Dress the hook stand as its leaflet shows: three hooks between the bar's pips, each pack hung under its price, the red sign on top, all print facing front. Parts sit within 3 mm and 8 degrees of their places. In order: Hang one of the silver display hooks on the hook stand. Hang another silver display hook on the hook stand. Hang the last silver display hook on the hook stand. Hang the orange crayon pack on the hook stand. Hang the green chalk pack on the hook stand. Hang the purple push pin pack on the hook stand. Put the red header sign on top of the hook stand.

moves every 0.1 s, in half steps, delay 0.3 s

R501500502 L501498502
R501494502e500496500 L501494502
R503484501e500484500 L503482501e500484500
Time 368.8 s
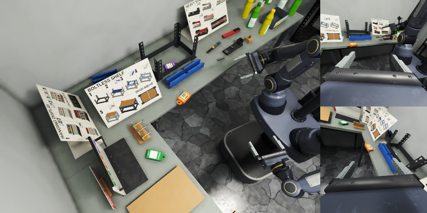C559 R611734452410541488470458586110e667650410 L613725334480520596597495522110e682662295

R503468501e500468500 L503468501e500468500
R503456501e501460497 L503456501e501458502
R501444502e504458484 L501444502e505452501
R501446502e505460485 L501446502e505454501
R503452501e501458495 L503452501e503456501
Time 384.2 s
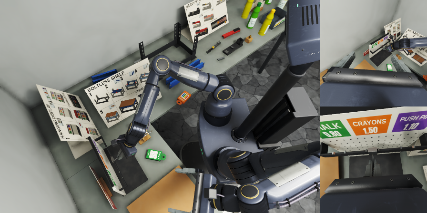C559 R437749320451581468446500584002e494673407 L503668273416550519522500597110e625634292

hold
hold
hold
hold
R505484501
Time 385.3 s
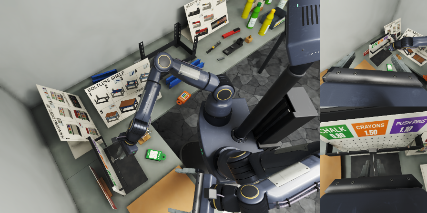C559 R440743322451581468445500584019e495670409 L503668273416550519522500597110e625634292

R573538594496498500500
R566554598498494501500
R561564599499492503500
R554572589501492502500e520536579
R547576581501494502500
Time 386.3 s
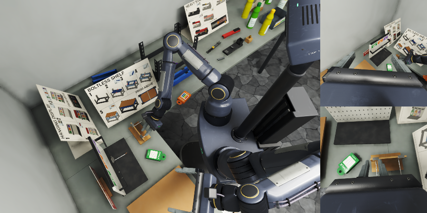C559 R468764361451579463440500580025e509672444 L503668273416550519522500597110e625634292

R501508502
hold
hold
hold
hold
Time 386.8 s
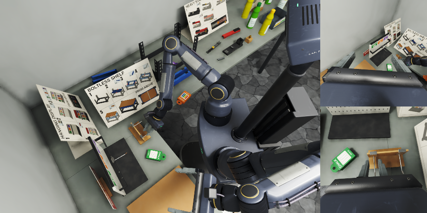C559 R469770363451579463440500580025e509679448 L503668273416550519522500597110e625634292

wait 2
R502504499
R499510498500498500500
R497520499
R497528499
R499532498
R498532497
R499526498500500500500
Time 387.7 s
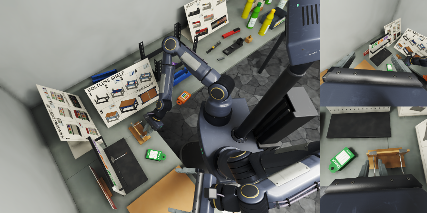C559 R468772363451579463439500579025e508681448 L503668273416550519522500597110e625634292

R502520499500500500474
R502510499
hold
R500500500
hold
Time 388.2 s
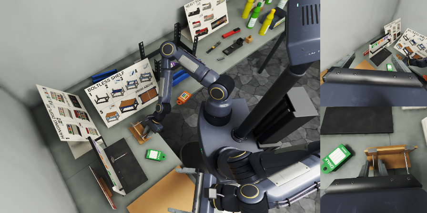C559 R468780363452579463439500579025e506690448 L503668273416550519522500597110e625634292

hold
hold
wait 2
R502482499
R502466499
R502448496
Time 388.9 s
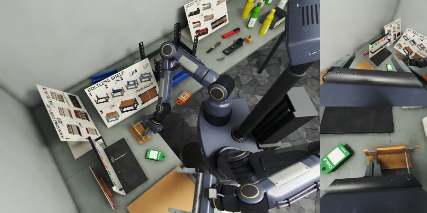C559 R468781363451579463439500579002e506690448 L503668273416550519522500597110e625634292

R503442489
R503446466
R502456439500502500500
R501456409502504499500
R502454391503506498500e456480403
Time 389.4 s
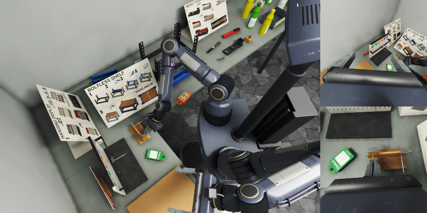C559 R468772362452579463439500579002e507680447 L503668273416550519522500597110e625634292

R499446383503506498500e461480393
R496442385503506498500e471478394
R489438389502506499500e483478402
R481434391499506498500e488484410
R469434398e491492420
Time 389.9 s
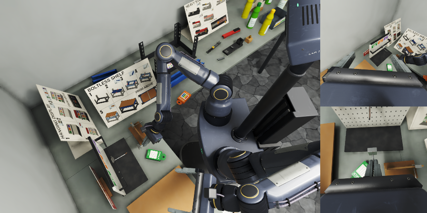C559 R467759338451581466442499581002e498673426 L503668273416550519522500598110e625634292

R458440407497502499500e492500426
R452462428e493510439
R455482450e492518454
R463498473
R477504483
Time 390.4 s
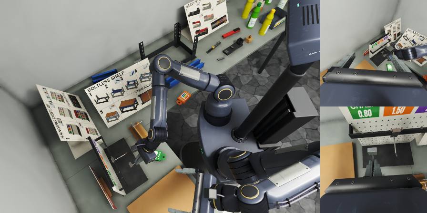C559 R460744311452582469445500584002e495670403 L503668273416550519522500597110e625634292

R490506494
R496502498
hold
hold
hold
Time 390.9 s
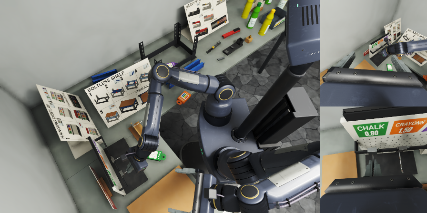C559 R452743302451581468445500584002e493674395 L503668273416550519522500597110e625634292

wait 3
R499500503500502500500
R497502502
R496504500
R496506498
R496506498
R497506499
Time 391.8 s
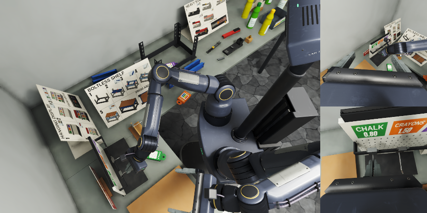C559 R450743302451581469446500584002e493674395 L503668273416550519522500597110e625634292

R500508500
R501508502
R501508502
R501508502
R501508502
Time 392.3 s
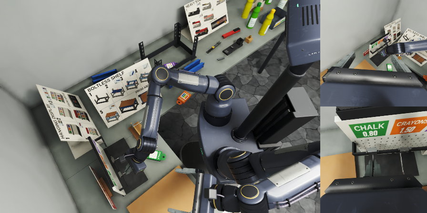C559 R450746302451581469446500584002e492675394 L503668273416550519522500597110e625634292

R501508502
R501508502
R503508501
R503506501500500500517
R503504501
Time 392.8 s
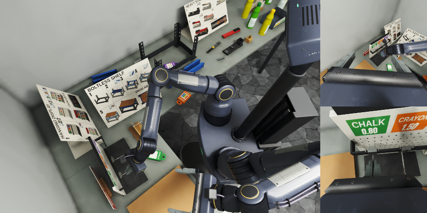C559 R449748302451581469446500584002e492677394 L503668273416550519522500597110e625634292

hold
hold
hold
hold
hold
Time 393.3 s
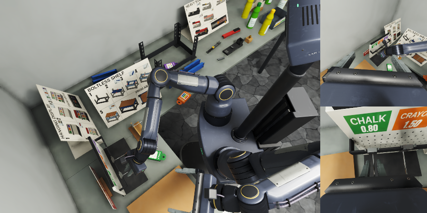C559 R449750301451581469446500584019e491677393 L503668273416550519522500597110e625634292

hold
R505482504
R508466507
R513450515
R519446528501500502506
R522454559
R523470588500498500500e519468586
R517494615500498500500e522478607
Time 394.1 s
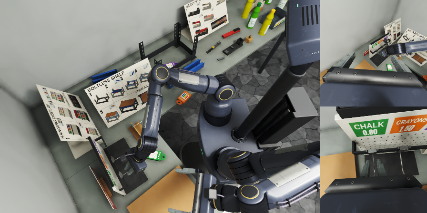C559 R451744303451581469446500584019e493674395 L503669273416550519522500597110e625634292

R514512624e529484610
R508526627501496502500e536488606
R505534622e539496600
R500544625499496503500e542504598
R498548621498494501500e545510594
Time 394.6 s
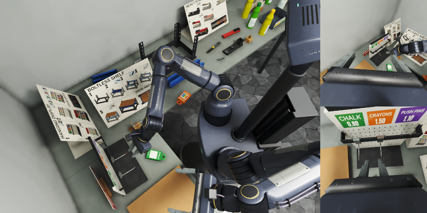C559 R455739326450581468445499584025e499666417 L503668273416550519522500597110e625634292

R496554618498494501500e545516587
R496558613498494501500e543520579
R495562607e539526568
R495564600498496501500
R496560581
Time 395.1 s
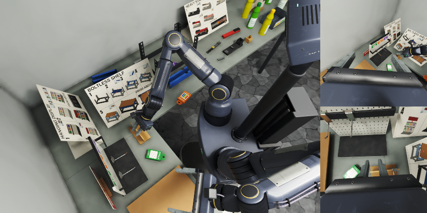C559 R456750358451580465441499581025e511667442 L503668273416550519522500597110e625635292

R498548557
R497538532
R500528516
R500514504
hold
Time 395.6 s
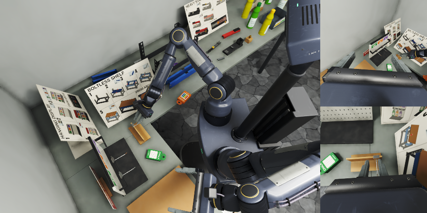C559 R455766380451579463439500579025e519674456 L503668273416550519522500597110e625635292

R500500500
hold
hold
hold
hold
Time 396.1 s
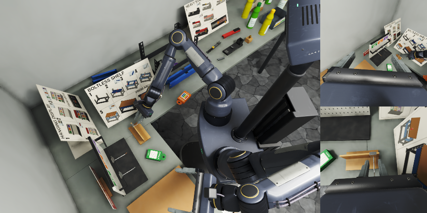C559 R454770383451579463439500579025e518678457 L503668273416550519522500597110e625635292

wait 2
R502504499
R501510497
R500520496
R500528496
R500534496
R499534498
R499528498
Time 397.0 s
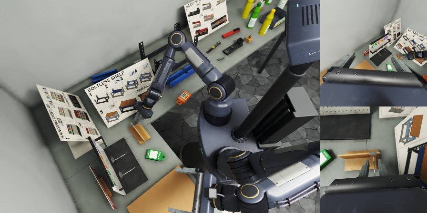C559 R454773382451579463439500579025e517680457 L503668273416550519522500597110e625635292

R499520498501500502474
R501510497
R502504499
hold
hold
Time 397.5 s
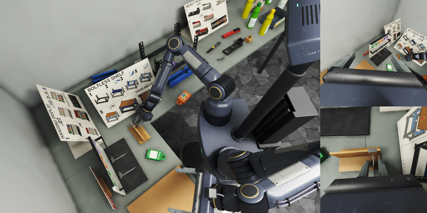C559 R453781381451579463439499579025e515689459 L503668273416550519522500597110e625635292

hold
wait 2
R502482499
R502466499
R501450497e508452493
R497448495
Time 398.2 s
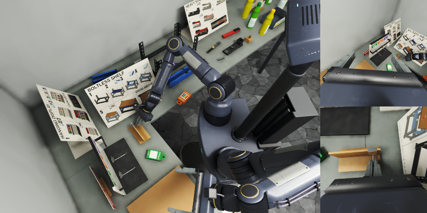C559 R453781381451579463439499579002e515691459 L503668273416550519522500597110e625635292

R482454480500502500500
R465464460499504498500
R449460432498504497500
R445450412498506497500
R450436402501508497500e453484426
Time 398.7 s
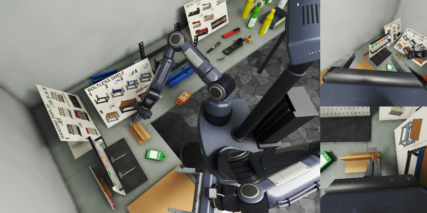C559 R452770380451579463440499580002e516680456 L504668273416550519522500597110e625634292

R458424402503508498500e461484428
R462414409503506498500
R463412415503504501500
R463430431
R465454447
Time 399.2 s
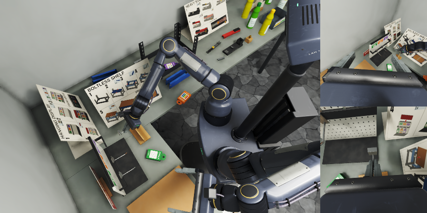C559 R438756359451581466444501583002e504674438 L503668273416550519522500597110e625634292

R470480464
R479498480500502500500
R489504493
R496500498
R500500500
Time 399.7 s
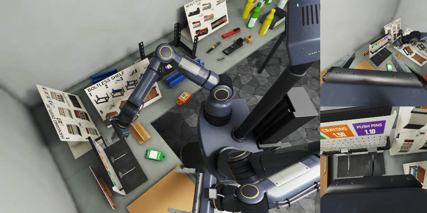C559 R428741342451581468446500584002e498672424 L503668273416550519522500597110e625634292

hold
hold
hold
hold
hold
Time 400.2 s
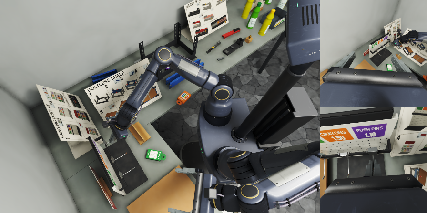C559 R426742340451581469446500584002e497673422 L503668273416550519522500597110e625634292

hold
R503500501500498500500
R502504499
R501506497
R498506497
R498506497
R498506497
R499508498
R500508500
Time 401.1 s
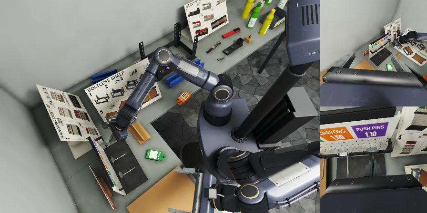C559 R426744340451581469446500584002e496674421 L503668273416550519522500597110e625634292

R503510501
R503510501
R502510499
R500508500
R503506501
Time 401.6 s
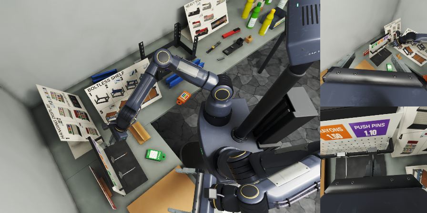C559 R426747339451581469446500584002e495676421 L503668273416550519522500597110e625634292

R503508501
R503506501500500500517
hold
hold
hold
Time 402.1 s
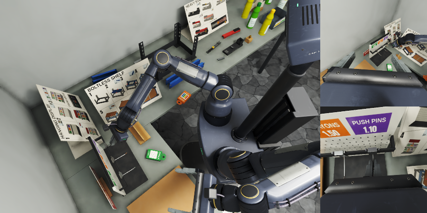C559 R425749339451581469446500584002e495677420 L503668273416550519522500597110e625634292

hold
hold
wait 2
R504486502
R507472505
R512462509
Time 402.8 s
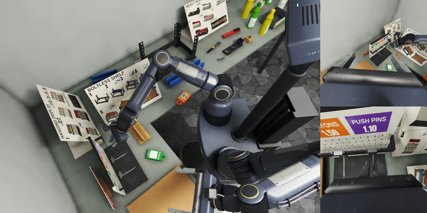C559 R425749339451582469446500584019e495677420 L503668273416550519522500597110e625634292

R521466516502498499540
R538480534507498496540
R559494554510498494540
R579508572515500489540e537468548
R590518584521500484534
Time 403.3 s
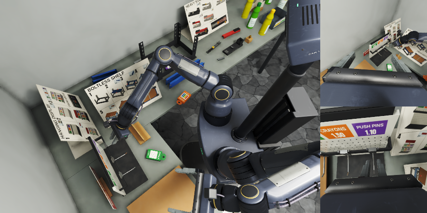C559 R429743342452582469445499584019e497673423 L503668273416550519522500597110e625634292

R596524590526500481500
R599528591531502478500
R599532591538504474500
R594530587540504470500
R593528585540504465500
